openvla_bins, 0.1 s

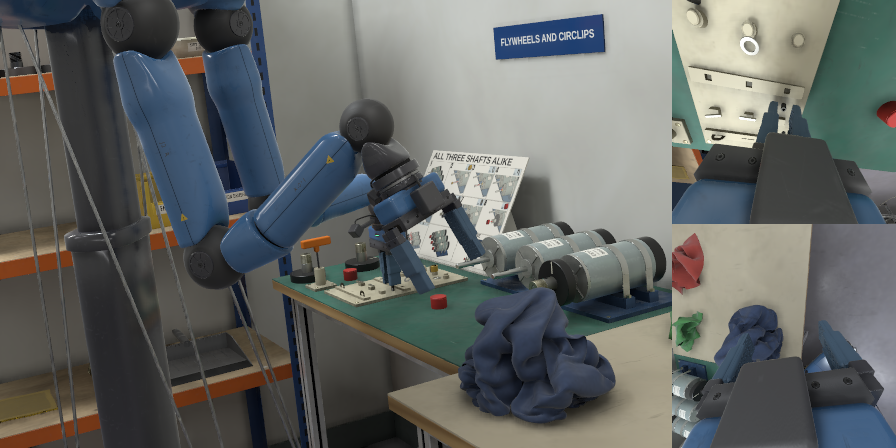R 155 58 1270, 51 86 -1, -73 42 -53, 94. L 129 126 2142, 11 98 18, 43 12 -90, 19. Camera 562, -11 -98 -18

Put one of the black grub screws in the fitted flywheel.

128 128 128 128 128 128 255 129 130 128 128 128 128 51
